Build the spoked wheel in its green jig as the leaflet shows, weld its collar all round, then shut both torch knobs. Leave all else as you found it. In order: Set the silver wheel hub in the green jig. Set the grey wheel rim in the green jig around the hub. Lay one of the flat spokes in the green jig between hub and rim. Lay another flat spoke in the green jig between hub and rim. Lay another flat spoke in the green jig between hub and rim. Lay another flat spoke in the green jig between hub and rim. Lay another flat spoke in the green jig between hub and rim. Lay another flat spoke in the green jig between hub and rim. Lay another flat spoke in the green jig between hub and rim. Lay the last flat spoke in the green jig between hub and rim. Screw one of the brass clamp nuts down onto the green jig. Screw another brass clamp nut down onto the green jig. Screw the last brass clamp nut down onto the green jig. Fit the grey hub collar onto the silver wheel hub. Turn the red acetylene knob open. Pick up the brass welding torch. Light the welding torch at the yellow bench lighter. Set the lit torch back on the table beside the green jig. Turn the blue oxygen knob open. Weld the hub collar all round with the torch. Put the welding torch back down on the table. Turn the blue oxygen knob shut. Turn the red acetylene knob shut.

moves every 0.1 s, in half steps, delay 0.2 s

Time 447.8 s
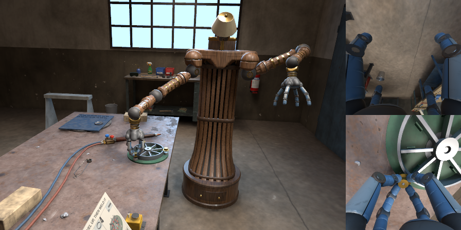C518 R440693621500600499582500442024t500480679i522502680m498523679r477498680e468618722 L703606645499595468573523564195t500610679i610500679m500390679r390500679e763524754

R500498500502596501500
R502498501502596501500e512500489
R500498503500596500500
R499498502500596500500
R499498502500596500500
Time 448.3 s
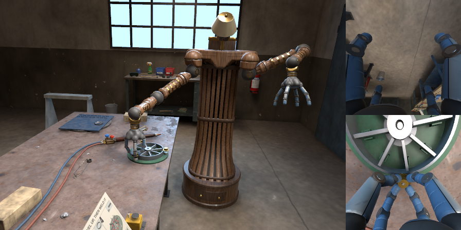C518 R440693621500600500503500400024t500480679i522502680m498523679r477498680e470621721 L703606645499595468573523564195t500610679i610500679m500390679r390500679e763524754

R500498503500598500500
R500498503500598500500e509500489
R500498503500596500500
R500498503498596499500
R500498503498596499500
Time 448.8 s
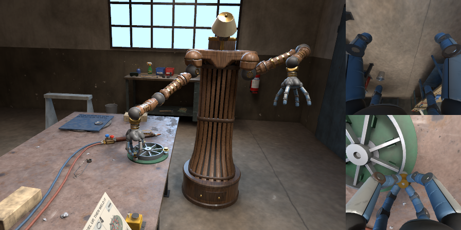C518 R440693621499600500421500439024t500480679i522502680m498523679r477498680e473623721 L703606645499595468573523564195t500610679i610500679m500390679r390500679e763524754

R500500503501596498500
R500500503501596498500
R500500503500596500500e511500491
R500500503500596500500
R500500503498596499500
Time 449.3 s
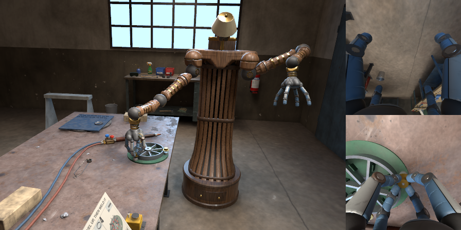C518 R440693621500600501404500527024t500480679i522502680m498523679r477498680e477626719 L704606645499595468573523564195t500610679i610500679m500390679r390500679e763524754

R500500503498596499500
R500500503500584500500t500515492i476498486m502478487r524502486
R500500503500548500500t500507495i486498491m502487492r515502491
Rt500495499i500498497m502500497r501502497
Rt500489500i508498499m502508499r492502499
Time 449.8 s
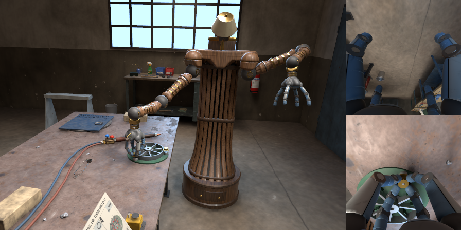C518 R440693621500600501456500590024t500480679i522502680m498523679r477498680e480628717 L703606645499595468573523564195t500610679i610500679m500390679r390500679e763524754

Rt500489501i509498500m502509501r491502500
R500496503i509498501m501508502
Ri504499501m500503501
Rt500500499i501500500r499500500
R500498503500488500500t500501500
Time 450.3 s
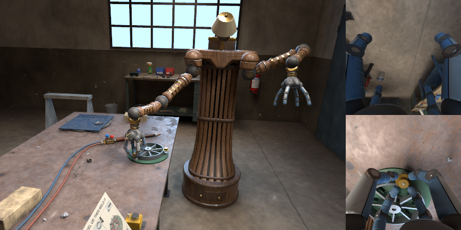C518 R440693621500600500458500591044t500468679i532500679m500531679r468500679e480629718 L703606645499595468573523564195t500610679i610500679m500390679r390500679e763524754

R500498503500450500500r501500500
R499498502500416500500e487482502
R499498502500404500500
R500498503498404499500
R500498503498404499500
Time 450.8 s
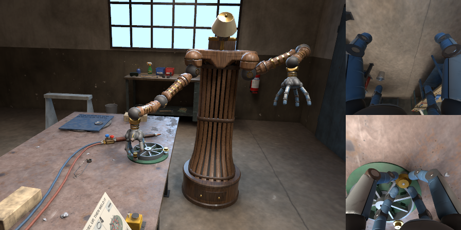C518 R440693621500600501417499556043t500469679i532500679m500531679r469500679e478627718 L703606645499595468573523564195t500610679i610500679m500390679r390500679e763524754

R499498502500404500500
R500498503500402500500e490482496
R500498503500402500500
R500498503498404499500
R500498503500404497500
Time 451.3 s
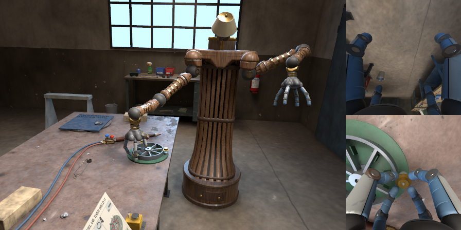C518 R440693621499600500403500475043t500469679i532500679m500531679r469500679e475625720 L703606645499595468573523564195t500610679i610500679m500390679r390500679e763524754

R500498503500404500500
R499498502500404500500e490480496
R500498503500404500500
R499496502500404500500e490478496
R502498501500404500500
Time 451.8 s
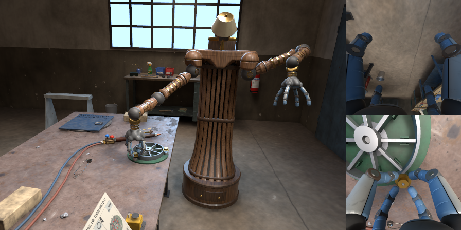C518 R440694621500600500463500407043t500469679i532500679m500531679r469500679e472622721 L703606645499595468573523564195t500610679i610500679m500390679r390500679e763524754

R500498503501404498500
R500498503501404498500
R499496502498404499500e494482498
R500498503498404499500
R500498503500404500500
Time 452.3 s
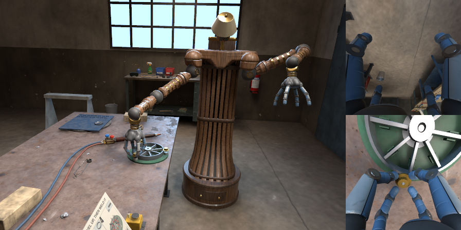C518 R440693621500600501552501415043t500469679i532500679m500531679r469500679e469619721 L703606645499595468573523564195t500610679i610500679m500390679r390500679e763524754

R500498503500404500500
R500498503500404500500
R500498503500404500500e497484495 L500498503
R500498503500406500500
R500498503498408499500
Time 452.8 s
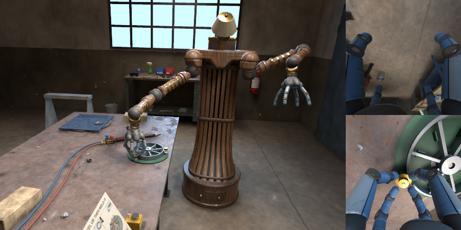C518 R440694621500600500600500491043t500469679i532500679m500531679r469500679e467616722 L703606645499595468573523564195t500610679i610500679m500390679r390500679e763524754

R500498503498408499500e495484496
R500498503500408500500e488460495
R500496503500408500500e485448493
R500496503498420499500t500504500i496500500m500496500r504500500e489456491
R500496503498456499500t500505500i495500500m500495500r505500500
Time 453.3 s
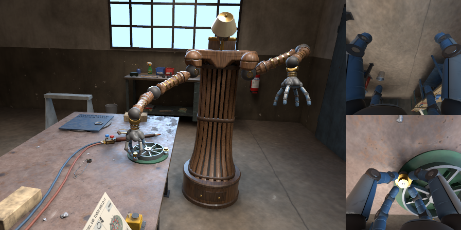C518 R440694621500600501569500573043t500469679i532500679m500531679r469500679e464610722 L703606645499595468573523564195t500610679i610500679m500390679r390500679e763524754

Rt500506500i495500500m500494500r506500500
Rt500506500i495500500m500494500r506500500
Rt500505500i495500500m500494500r506500500
Rt500506500i495500500m500494500r506500500
Rt500503500i495500500m500497500r503500500
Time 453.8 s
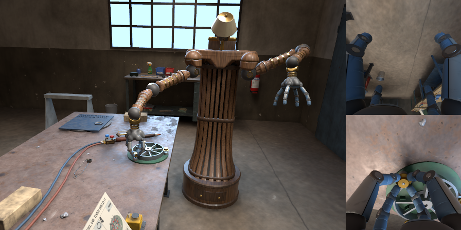C518 R440693621500600500545500589029t500477679i526500679m500525679r476500679e462604722 L703606645499595468573523564195t500610679i610500679m500390679r390500679e763524754

Rt500505497i494500497m500493496r507500496
Rt500510494i485500492m500484491r516500491
R500500503t500515491i478500487m500477486r523500486
Rt500515491i477499486m501476486r524501486
Ri478498487
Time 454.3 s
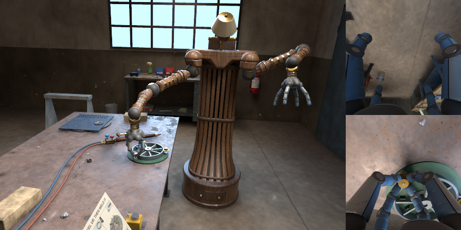C518 R440693621500600500546500589024t500479679i524501680m499523680r477499680e462604722 L703606645499595468573523564195t500610679i610500679m500390679r390500679e763524754

hold
hold
R502498501499540502500e511520494
R502498501499578502500e520544496
R500498503500592500500e528552495
R500498503500594500500
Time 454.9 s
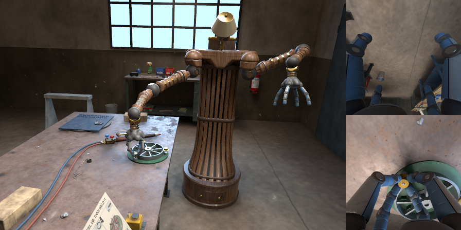C518 R440693621500600500556500583024t500480678i524502679m498523679r477498680e463606722 L703606645499595468573523564195t500610679i610500679m500390679r390500679e763524754

R500498503500594503500
R500498503500594503500
R500498503500592500500
R500498503500594500500
R502498501502596501500
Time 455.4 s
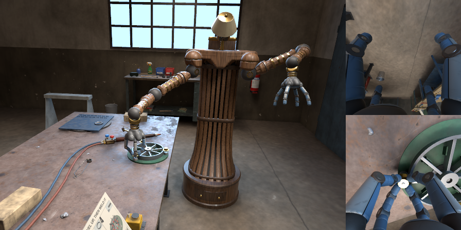C518 R440694621500600500600500508024t500480678i523502679m497523679r477498680e466615722 L703606645499595468573523564195t500610679i610500679m500390679r390500679e763524754

R502498501502596501500e512500486
R500498503502596501500
R500498503500596500500
R500498503500596500500
R500498503503596500500
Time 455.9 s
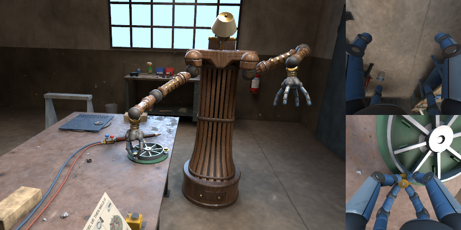C518 R440694621500600500567500426024t500480678i523502679m497523679r477498680e468618722 L703606645499595468573523564195t500610679i610500679m500390679r390500679e763524754

R502498501503596500500e516496485
R502498501500596500500
R500498503500596500500
R500498503501598498500
R500498503501598498500
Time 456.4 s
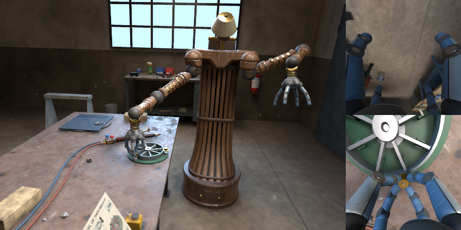C518 R440694621499600500480500402024t500479678i523502679m498523679r477498680e470621722 L703606645499595468573523564195t500610679i610500679m500390679r390500679e763524754

R500498503500596500500e511502491
R500498503498596499500
R500498503498596499500
R502498501500596500500
R502498501500596500500
